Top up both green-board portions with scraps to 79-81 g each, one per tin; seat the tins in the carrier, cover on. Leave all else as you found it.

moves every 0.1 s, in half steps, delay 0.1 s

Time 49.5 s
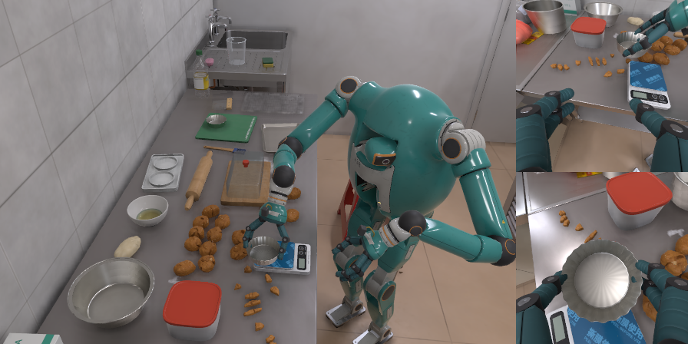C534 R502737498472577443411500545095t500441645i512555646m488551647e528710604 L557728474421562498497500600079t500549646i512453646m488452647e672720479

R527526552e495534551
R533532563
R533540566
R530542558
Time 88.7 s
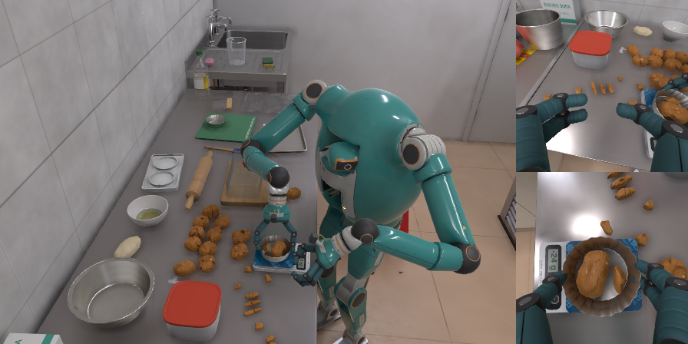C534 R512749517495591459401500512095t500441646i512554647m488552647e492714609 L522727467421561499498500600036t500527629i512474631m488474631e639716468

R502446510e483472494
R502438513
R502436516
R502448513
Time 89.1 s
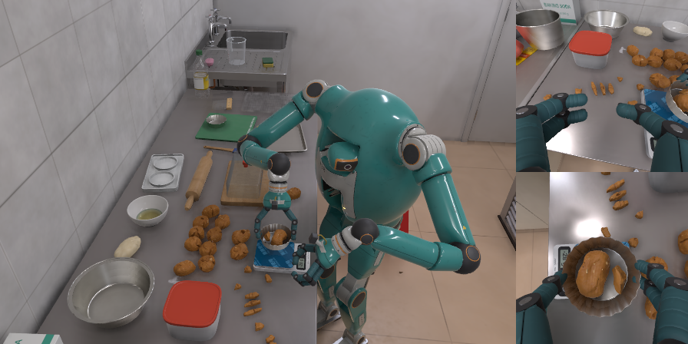C534 R512736519495591459401500512095t500441646i512554647m488552647e489708608 L522727467421561499498500600036t500527629i512474631m488474631e639716468

R501466507
R501484504
hold
hold
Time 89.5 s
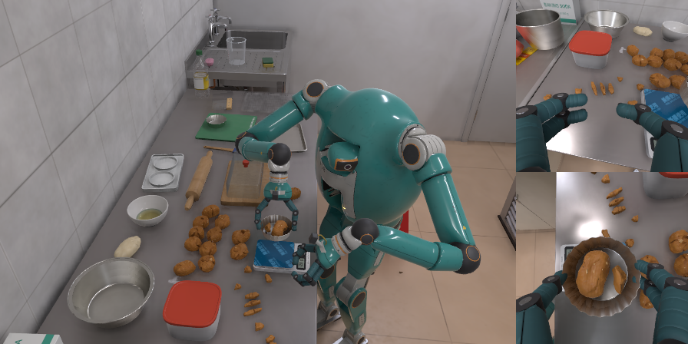C534 R512732520495591459401500512095t500441646i512554647m488552647e488706608 L522727467421561499498500600036t500527629i512474631m488474631e639716468

hold
R486500514500504500500
R469500531500512500500
R451500553500518500500
R440498567500522500500
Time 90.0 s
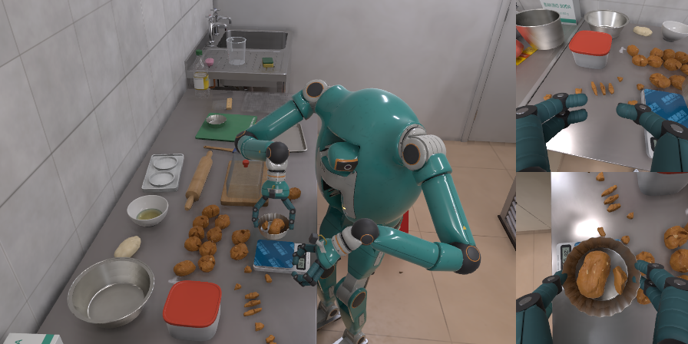C534 R508732525493591460402500518095t500441646i512554647m488552647e486707615 L522727467421561499498500600036t500527629i512474631m488474631e639716468

R434500573501526499500
R433500574501526499500e485496581
R431500576500526500500e488492584
R430500577500526500500e495492582
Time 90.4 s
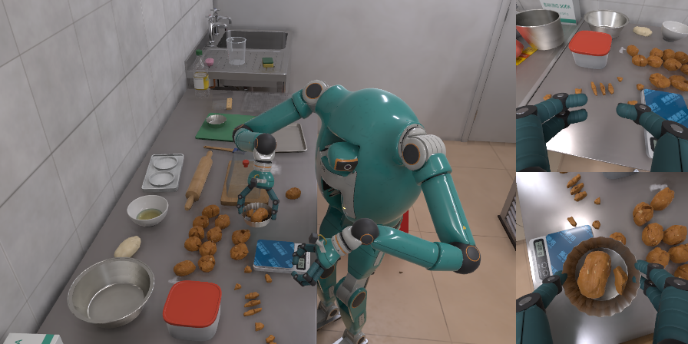C534 R493732541486591462407500536095t500441646i512554647m488552647e483707632 L522728467421561499498500600036t500527629i512474631m488474631e639716468

R431498576500528500500e501490579
R431498576500528500500
R430500574500526500500
R430502574501526501500
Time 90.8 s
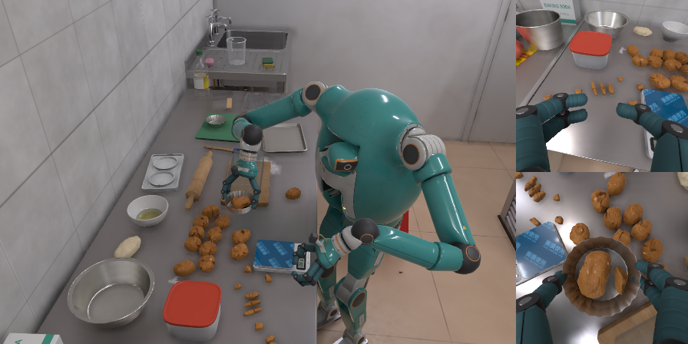C534 R477732559478591465416501555095t500441646i512554647m488552647e484704650 L522727467421561499498500600036t500527629i512474631m488474631e639716468

R431500576501526501500
R431498576500526500500
R430498574500528500500
R430500574500528500500e515476556
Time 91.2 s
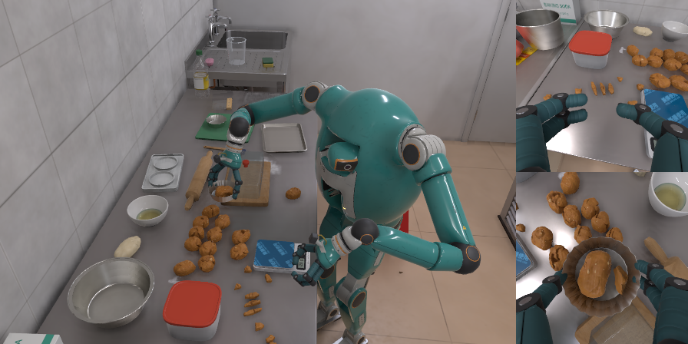C534 R462732576472591471429500570095t500441646i512554647m488552647e488701664 L522727467421561499498500600036t500527629i512474631m488474631e639716468

R430500574500526500500
R431498576501526501500
R431500576501528501500
R430500574500528500500
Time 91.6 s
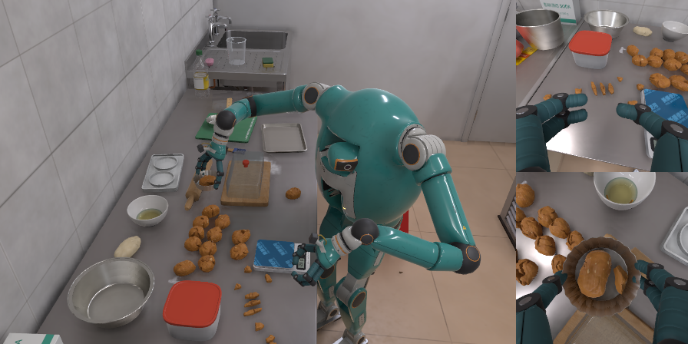C534 R447732593466591478445500583095t500441646i512554647m488552647e491696675 L522727467421561499498500600036t500527629i512474631m488474631e639716468

R430500574500526500500
R430498574499526501500
R430500574499528501500
R430502574501528501500e504484513
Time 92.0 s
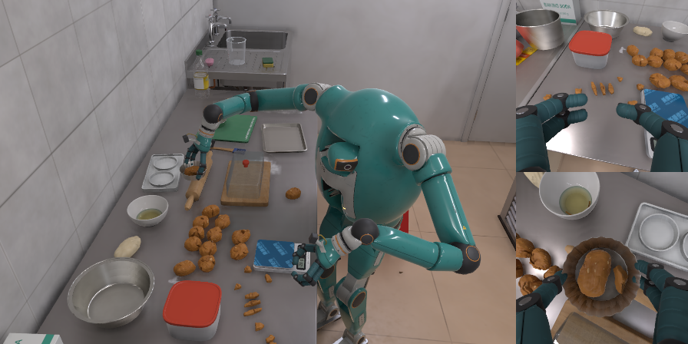C534 R431732610462591484463501593095t500441646i512554647m488552647e494693680 L522727467421561499498500600036t500527629i512474631m488474631e639716468

R434508570501528501500e500488506
R438518566500528500500e500498500
R444534560500526500500e499508496
R448538553501522501500
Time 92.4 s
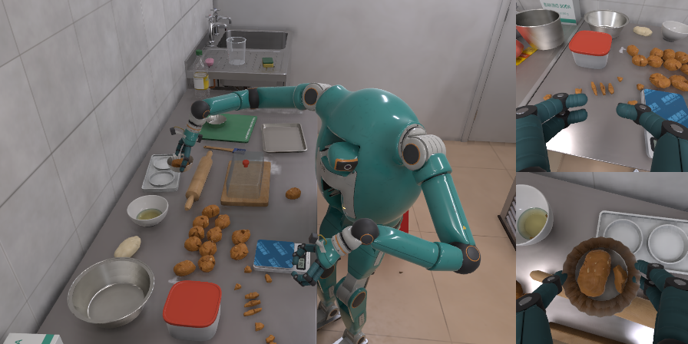C534 R417735625460591493483500599095t500441646i512554647m488552647e494692680 L522727467421561499498500600036t500527629i512474631m488474631e639716468

R461536540501516501500
R475524526499510501500
R490514513500506500500
hold
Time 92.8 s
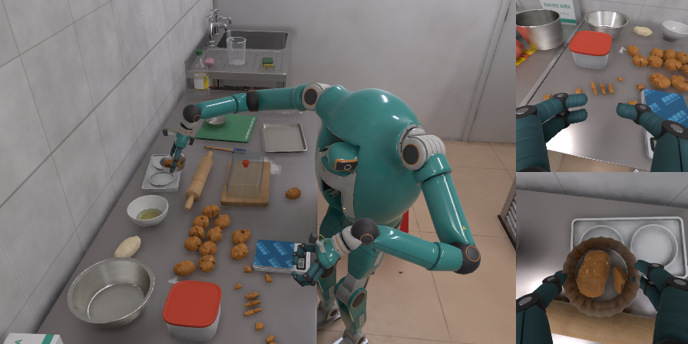C534 R410742633460591497494500600095t500441646i512554647m488552647e493695678 L522727467421561499498500600036t500527629i512474631m488474631e639716468

hold
R501500499
hold
hold
R490500518
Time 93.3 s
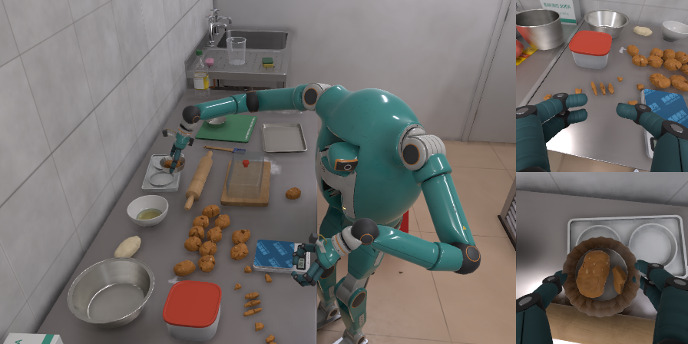C534 R410742634459591498494500600095t500441646i512554647m488552647e493695678 L522727467421561499498500600036t500527629i512474631m488474631e639716468

R479500538
R468500561
R461502577499500501500
R457504584
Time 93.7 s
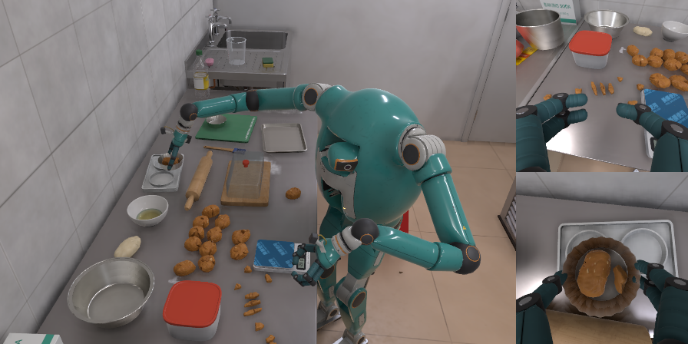C534 R404743644460591498494500600095t500441646i512554647m488552647e494693680 L522727467421561499498500600036t500527629i512474631m488474631e639716468

R457506584
R465516570
R474532550
R486542526
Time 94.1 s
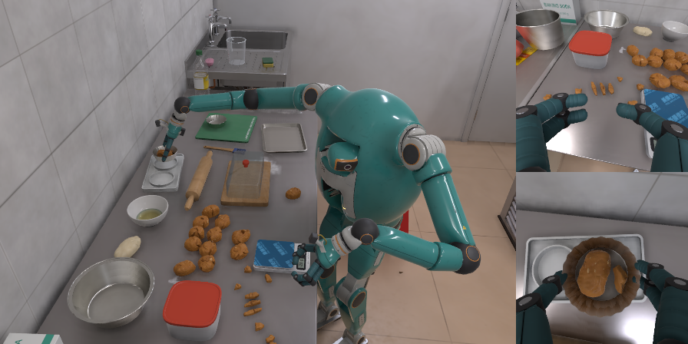C534 R396746660459591497494500600095t500441646i512554647m488552647e492693678 L522727467421561499498500600036t500527629i512474631m488474631e639716468

R496544507
R500536500
R500528500t500509500i500492500m500493500
R500512500t500503500i500497500m500498500
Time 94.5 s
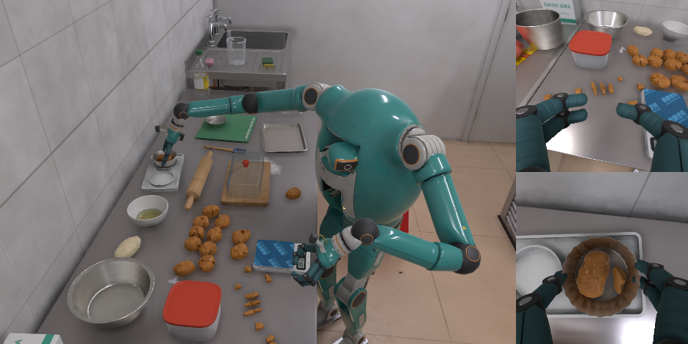C534 R395754662459591498494500600095t500441646i512554647m488552647e492697676 L522727467421562499498500600036t500527629i512474631m488474631e639716468

Rt500499500i500501500m500501500
Rt500498500i500502500m500502500
Rt500497500i500503500m500503500
R500500500t500496500i500504500m500504500
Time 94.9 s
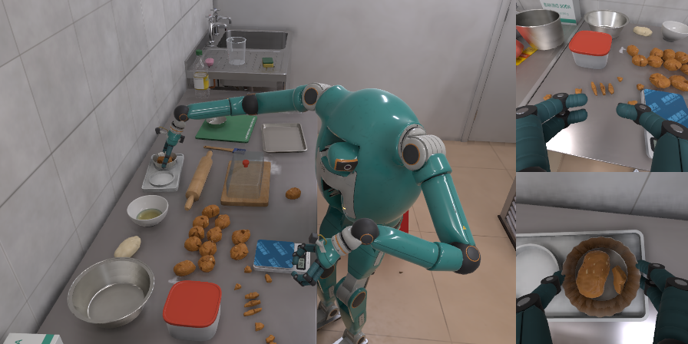C534 R395755662459591498494500600099t500438645i512556647m488554647e492697676 L522727467421561499498500600036t500527629i512474631m488474631e639716468

Rt500492500i500510500m500512500
Rt500495500
Rt500498500i500506500m500508500
hold
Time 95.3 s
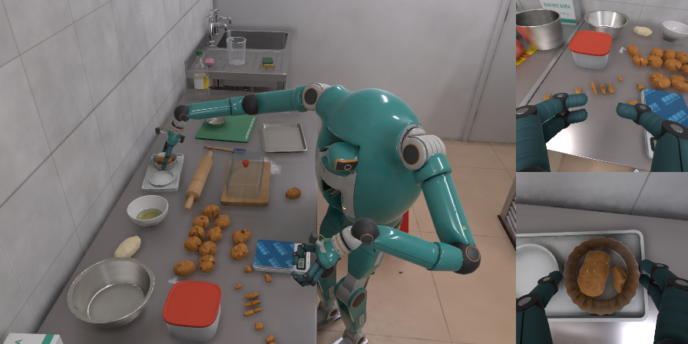C534 R395755662459591498494500600116t500432645i512565647m488565647e492697676 L522727467421561499498500600036t500527629i512474631m488474631e639716468

hold
hold
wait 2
R500478500
R503456503t500498500i500503500m500502500
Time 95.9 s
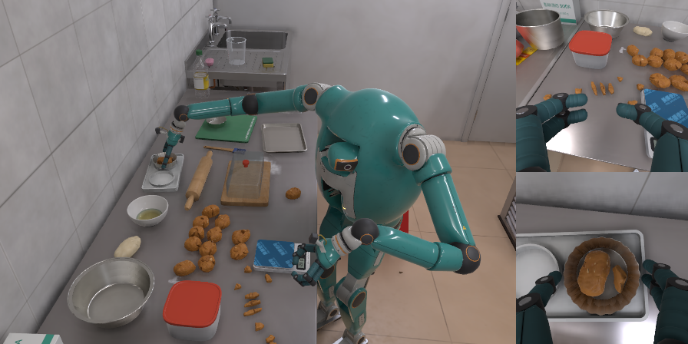C534 R395754662459591498494500600116t500433645i512566647m488566647e492696676 L522728467421562499498500600036t500527629i512474631m488474631e639716468

R510438515500502506500e514468539
R519434530500506511500e533462561
R530430546500508517500
R539434560500508523500
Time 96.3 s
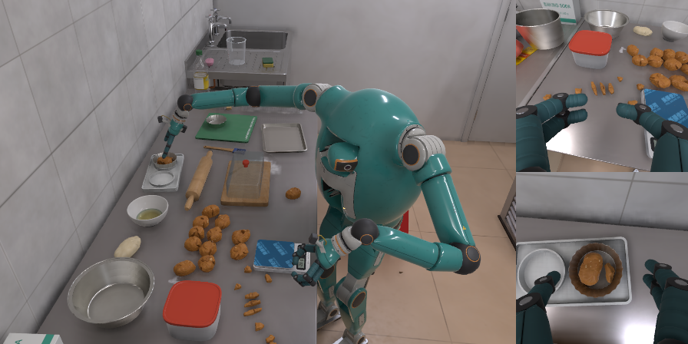C534 R399739668452588500498499600121t500430645i512569647m488568647e499688688 L522727467421561499498500600036t500527629i512474631m488474631e639716468

R546458567500508523500e576488574
R547480569500508523500e583530559
R550496580500508523500e590544552
R555504590500510523500
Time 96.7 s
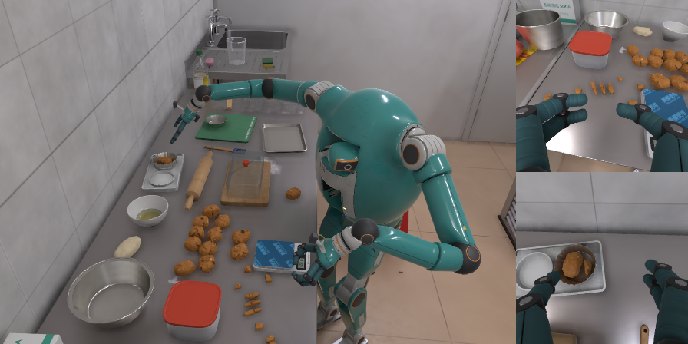C534 R409733684437578503504499600121t500430645i512569647m488568647e517691702 L522728467421561499498500600036t500527629i512474631m488474631e640716468

R556504591500510523500
R556504591500510517500
R556502591499510510500
R555502590500510503500e567494523 L500500500
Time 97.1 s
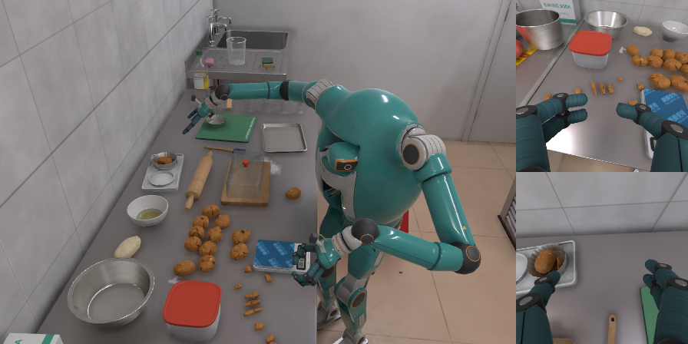C534 R422733704428569508511500599121t500430645i512569647m488568647e537696710 L523727467421561499498500600036t500527629i512474631m488474631e639716468

R555504590500510497500
R553502589500508497500
R553504589499508496500
R553502589497510494500
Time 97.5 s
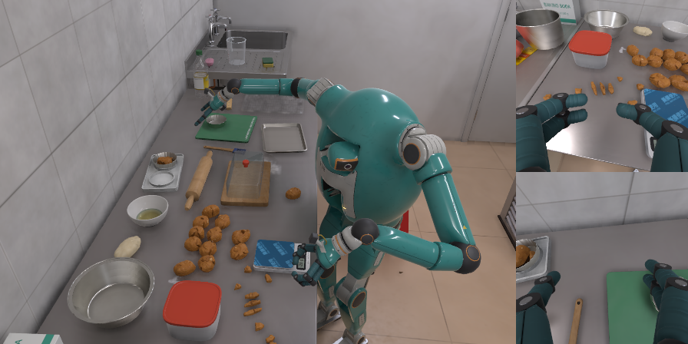C534 R434733724430570512518501598121t500430645i512569647m488568647e549694713 L523728467421561499498500600036t500527629i512474631m488474631e640715468

R553502589499510493500
R555502587498510490500e530478510
R552500584498508490500e523476508
R547500580500508492500
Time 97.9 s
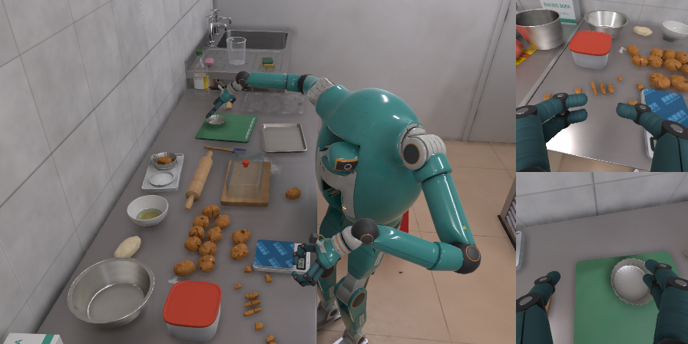C534 R446733743436575516525501597121t500430645i512569647m488568647e556690715 L523727467421561499498500600036t500527629i512474631m488474631e640716468

R537500565499508493500
R526500545499506496500
R516500524500502497500
R506500508
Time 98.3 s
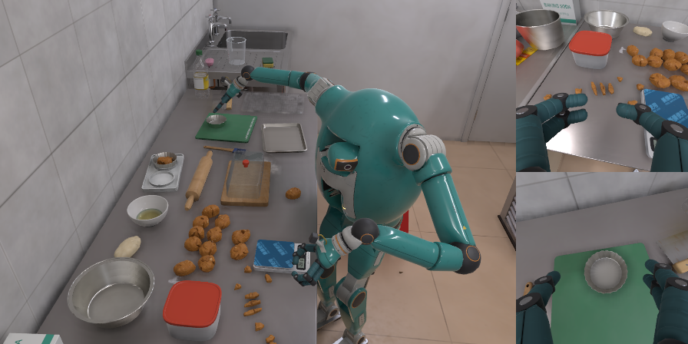C534 R453733754439577518528500596121t500430645i512569647m488568647e557689716 L523727467421561499498500600036t500527629i512474631m488474631e640716468

hold
hold
R492520503
R482542507
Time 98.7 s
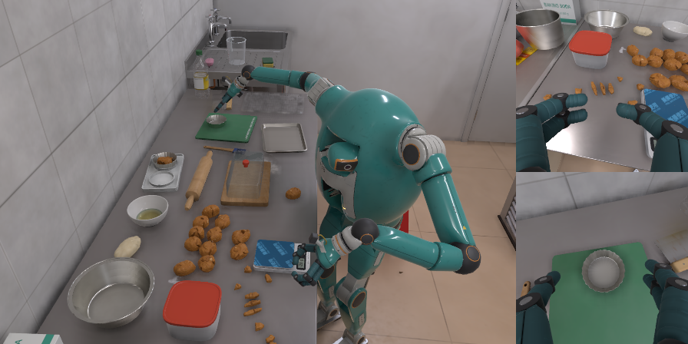C534 R452735754439578518528500596121t500430645i512569647m488568647e556690715 L523727467421561499498500600036t500527629i512474631m488474631e640716468

R475560512
R475572512
R480572509
R487564504
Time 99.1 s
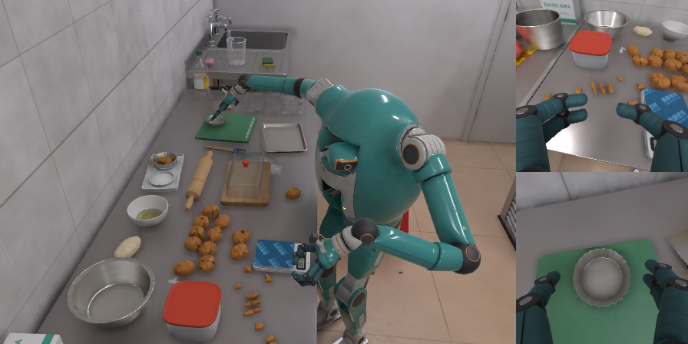C534 R447749756439578518528500596121t500430645i512569647m488568647e549697712 L522727467421562499498500600036t500527629i512474631m488474631e640716468

R496548501
R499534501
R500520500
hold
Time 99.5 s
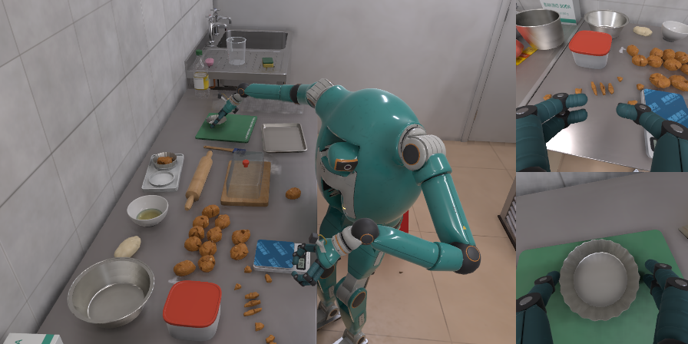C534 R446757756439578518528500596121t500430645i512569647m488568647e546701710 L523727467421561499498500600036t500527629i512474631m488474631e640716468

hold
Rt500506500i500496500m500496500
Rt500514500i500488500m500489500
Ri500488500m500488500
Ri500489500m500488500
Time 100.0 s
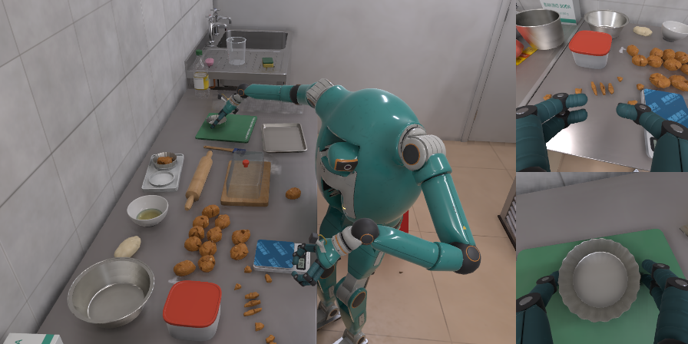C534 R447757756440578518528500596102t500441646i512559647m488561647e546701710 L523727467421561499498500600036t500527629i512474631m488474631e640716468

Rt500504500i500495500m500495500
Rt500493500i500501500m500495500
Rt500494500i500499500m500499500
Rt500500501i500495501m500496501
Rt500510501i500489501m500490501
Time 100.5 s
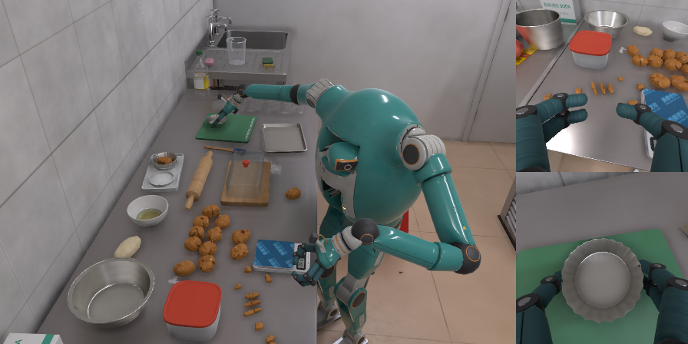C534 R447757756440578518528500596102t500438646i512557647m488557646e546701710 L523727467421561499498500600036t500527629i512474631m488474631e640716468

Rt500514502i500488501m500488501
Rt500512501
Ri500486500
R500498500
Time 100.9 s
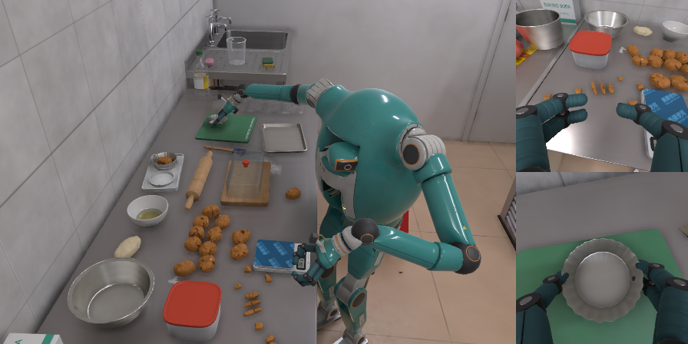C534 R447757756440578518528500596094t500443646i512556647m488552647e546701710 L523727467421561499498500600036t500527629i512474631m488474631e640716468

R500484500
R501464499
R506444497e517466517
R510434498e520456520
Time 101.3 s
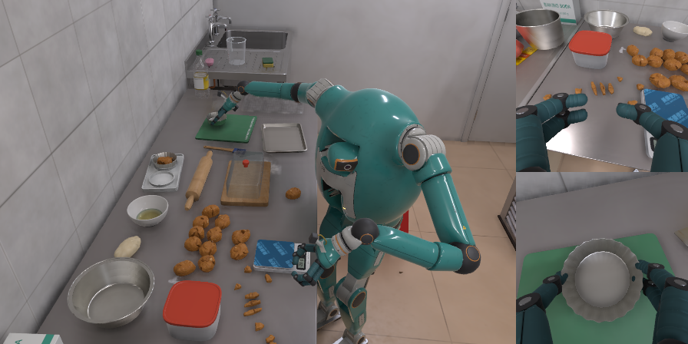C534 R447750756440578518528500596094t500442646i512555647m488552647e548697712 L522727467421561499498500600036t500527629i512474631m488474631e640715468

R513424498e524456518
R516424496
R511436497
R507458499
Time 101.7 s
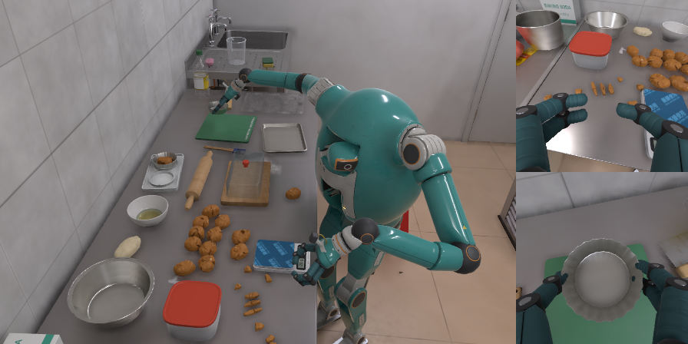C534 R450735756439578518529500596094t500442646i512555647m488552647e553689715 L523727467421561499498500600036t500527629i512474631m488474631e640715468

R501478499
R500494500
hold
hold
hold
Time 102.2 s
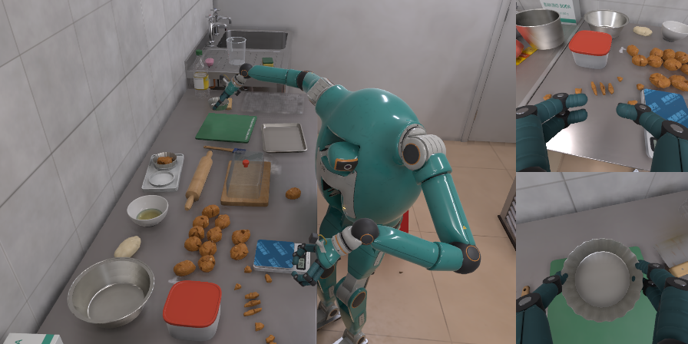C534 R450732755439578518528500596094t500442646i512555647m488552647e554687716 L523727467421561499498500600036t500527629i512474631m488474631e640715468

R506486486500494500500
R511472466500484500500
R519462443500478500500
R523460428500474500500
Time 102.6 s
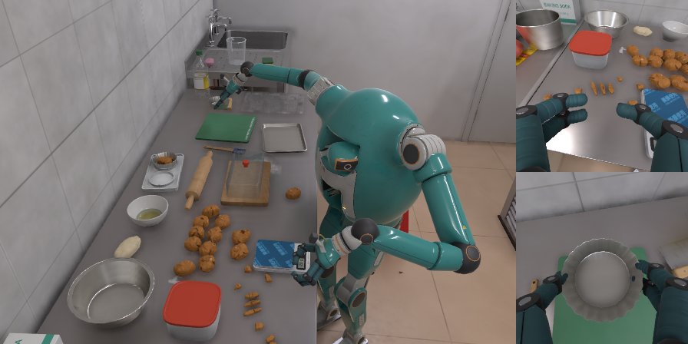C534 R452727748438578512519500598094t500442646i512555647m488552647e559686716 L523727467421561499498500600036t500527629i512474631m488474631e640715468

R523470428500470500500
R521482433500466500500
R522492432500464500500
R523496425500464500500
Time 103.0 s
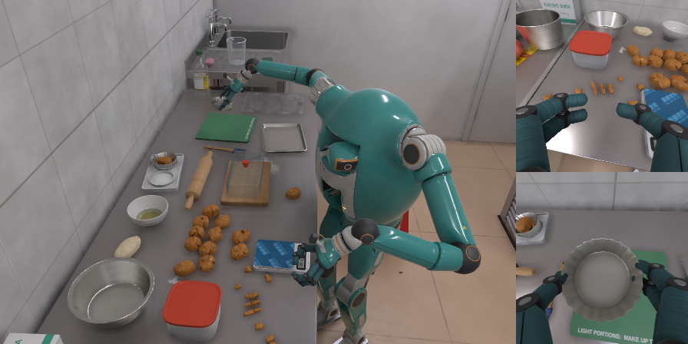C534 R457722732437578497494499600094t500442646i512555647m488552647e566686716 L523727467421561499498500600036t500527629i512474631m488474631e640715468

R526498416499464501500
R526500411497464500500e520526491
R527500409499464499500e513530490
R526498411500462500500
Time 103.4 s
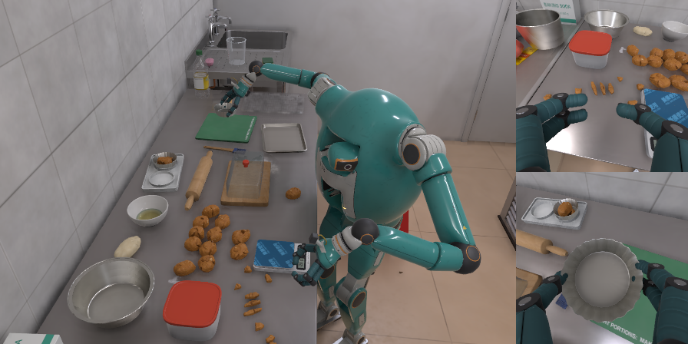C534 R463722712440578480468500595094t500442646i512555647m488552647e570691715 L523728467421562499498500600036t500527629i512474631m488474631e640716468

R525498412500464500500
R522500409500464500500
R518500411500464500500
R513500412497464500500
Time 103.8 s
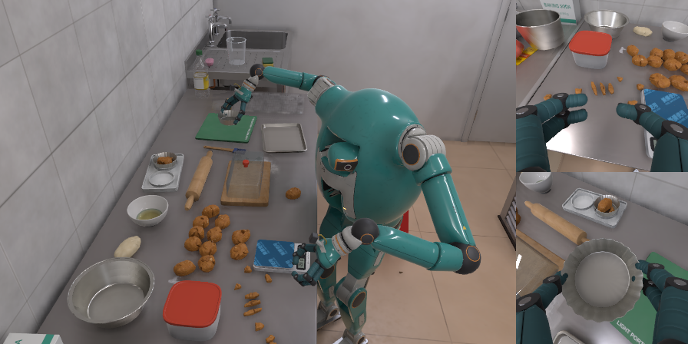C534 R468722692448578465443499582094t500442646i512555647m488552647e571693714 L523727467421561499498500600036t500527629i512474631m488474631e639716468

R512500408499464499500
R512500402500464500500
R508498398500464500500
R503498397500464500500
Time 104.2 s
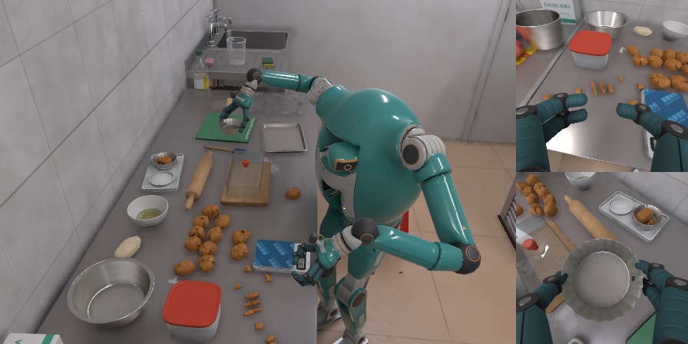C534 R470722670460578452423500564094t500442646i512555647m488552647e564694714 L523727467421561499498500600036t500527629i512474631m488474631e639716468

R499500395500464500500
R498500397500464500500
R499498395500464500500
R503498397500466500500
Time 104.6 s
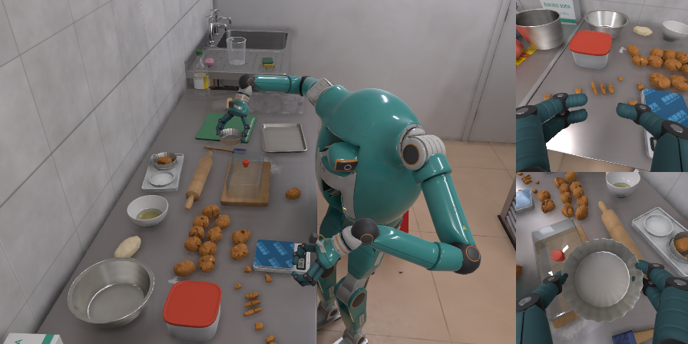C534 R470722647474578443409500540094t500442646i512555647m488552647e549692714 L523727467421562499498500600036t500527629i512474631m488474631e639716468

R509500397500466500500
R517500397497468500500e428480485
R525498398497472500500e432478484
R530498401500476500500
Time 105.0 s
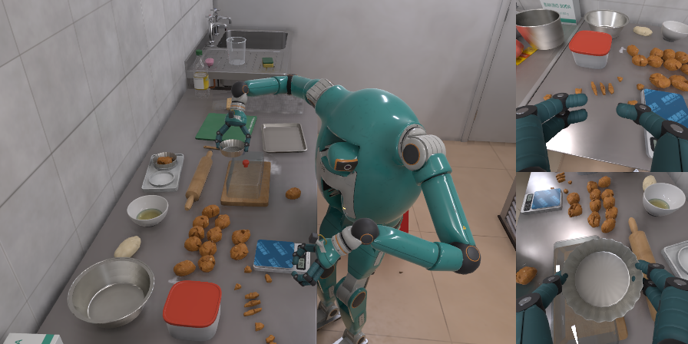C534 R473722624489578438402500517094t500442646i512555647m488552647e533688711 L522727467421561499498500600036t500527629i512474631m488474631e639715468

R536500404500480500500
R543498405500482500500
R547500406500482500500
R552500408499482501500
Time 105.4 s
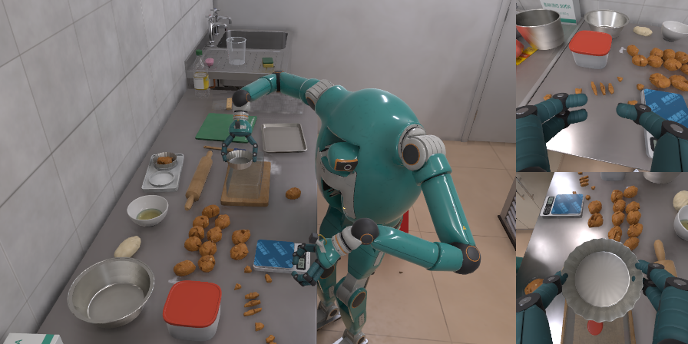C534 R483722602499578438400500502094t500442646i512555647m488552647e518682705 L523727467421562499498500600036t500527629i512474631m488474631e639716468

R550500412499484501500
R549498416500486500500e432510447
R550498415499484499500e433562431
R552500410499482499500e431576416
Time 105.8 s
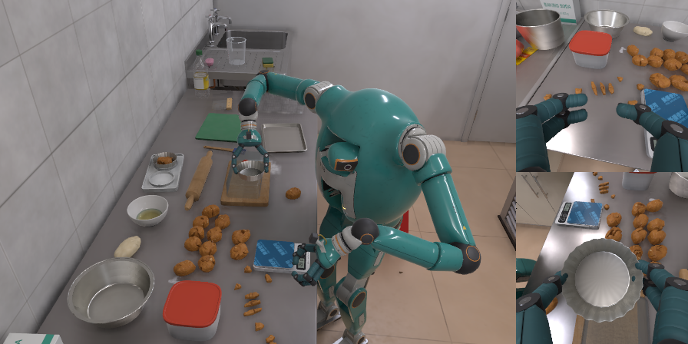C534 R494722583506578438400500490094t500442646i512555647m488552647e502684693 L523727467421561499498500600036t500527629i512474631m488474631e639716468

R552506408500480500500e434570402
R550510406500478500500
R544528412500478500500
R539548418500480500500
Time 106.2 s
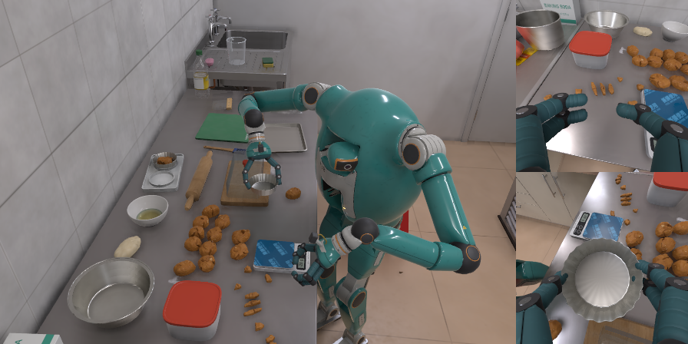C534 R504725563516578439403500475094t500442646i512555647m488552647e490699670 L523727467421562499498500600036t500527629i512474631m488474631e639715468

R530560429499482501500
R521568442499484501500
R514562460499486499500
R507546476499490499500
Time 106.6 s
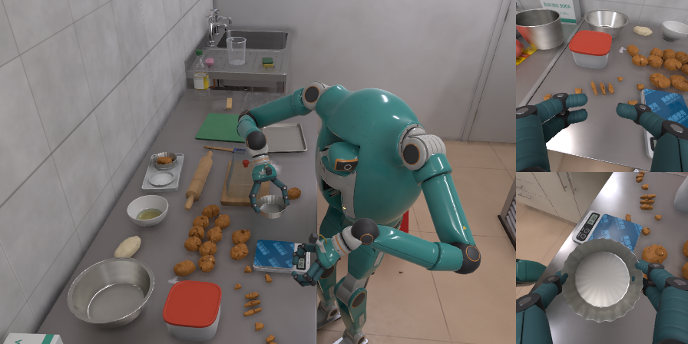C534 R510739550524578442407500462094t500442646i512555647m488552647e489710656 L523727467421562499498500600036t500527629i512474631m488474631e640716468

R503524489
R501508496500498500500
hold
hold
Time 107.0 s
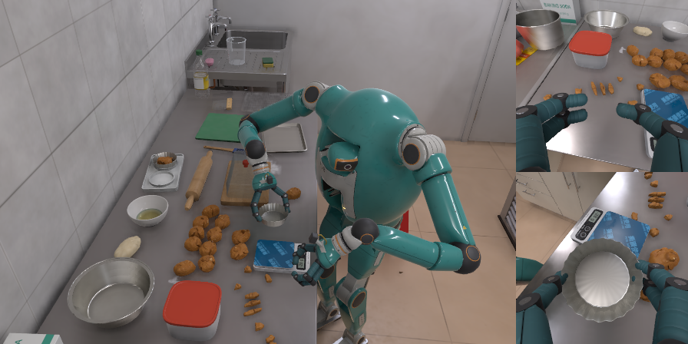C534 R510742548525578442408500460094t500442646i512555647m488552647e490711655 L523727467421561499498500600036t500527629i512474631m488474631e640715468

R500502480
R500506455
R501510428
R502514412
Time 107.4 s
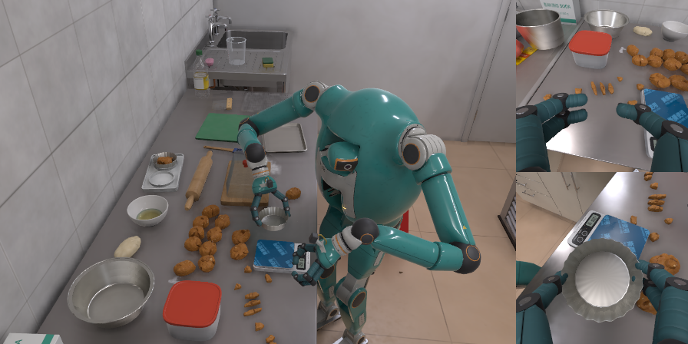C534 R510744539525578442408500460094t500442646i512555647m488552647e489714645 L523727467421562499498500600036t500527629i512474631m488474631e640715468

R503516405
R502518409
R501524431
R501530456
